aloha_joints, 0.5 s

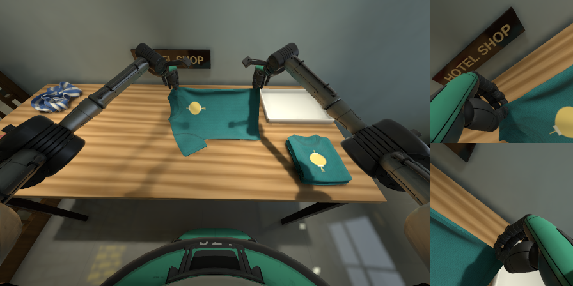R joints 66 27 -50 68 35 -63 31, 707 -186 954, 13 0 -99, 99 1 13, 0, tips 16 50 120, 22 58 126, 4 54 124, -13 52 122, -28 54 109. L joints 68 29 -55 70 35 -62 36, 704 177 955, 14 0 -99, -99 -1 -14, 0, tips 16 -46 122, 20 -59 125, 4 -55 124, -12 -53 122, -27 -55 109. Torso joints 277. Base. Head 0 48. Camera 117 0 1323, 60 0 -80, 0 -100 0
[1.188, 0.501, -0.962, 1.229, 0.616, -1.085, 0.636, 0.00, 0.016, -0.046, 0.122, 0.020, -0.059, 0.125, 0.004, -0.055, 0.124, -0.012, -0.053, 0.122, -0.027, -0.055, 0.109, 1.154, 0.476, -0.871, 1.193, 0.610, -1.093, 0.534, 0.00, 0.016, 0.050, 0.120, 0.022, 0.058, 0.126, 0.004, 0.054, 0.124, -0.013, 0.052, 0.122, -0.028, 0.054, 0.109, 0.277, 0.000, 0.000, 0.000, 0.001, 0.839]

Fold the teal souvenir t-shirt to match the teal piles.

[1.250, 0.527, -0.915, 1.289, 0.606, -1.112, 0.619, 0.00, 0.019, -0.067, 0.110, 0.020, -0.041, 0.118, 0.005, -0.051, 0.121, -0.012, -0.053, 0.122, -0.027, -0.054, 0.109, 1.212, 0.493, -0.843, 1.284, 0.567, -1.144, 0.581, 0.00, 0.019, 0.069, 0.111, 0.020, 0.039, 0.118, 0.005, 0.049, 0.122, -0.013, 0.051, 0.122, -0.028, 0.053, 0.109, 0.277, 0.000, 0.000, 0.000, 0.000, 0.838]
